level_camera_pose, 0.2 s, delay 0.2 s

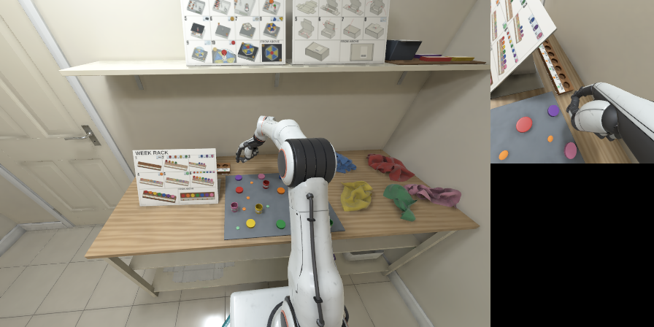R 24 603 731, 10 99 -12, -60 15 79, 0, tips 46 111 134, 41 156 172, 8 57 91, -14 54 83, -31 54 77. Base. Camera 736, 0 63 78, 100 0 0
R506651433510599488440515579000t500500500i500500500m500500500r500500500l500500500 B500500500

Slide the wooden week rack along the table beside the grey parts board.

R489655446510599488436515575000
